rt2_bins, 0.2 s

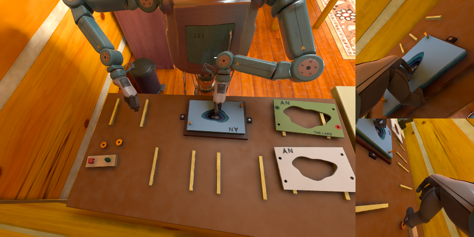R 416 -325 138, 45 -10 -89, 65 72 25, 32, tips 16 14 109, 16 80 109, 6 44 74. L 325 51 30, 1 -2 -100, -100 0 -1, 30, tips 16 -16 108, 16 -78 108, 6 -43 73. Base. Camera 745 -11 722, -44 -16 -89, -11 99 -12

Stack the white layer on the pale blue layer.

0 128 128 128 128 128 128 168 128 128 128 128 128 128 128 128 128 129 128 132 128 128 128 176 128 128 128 128 128 128 128 128 128 128 128 128
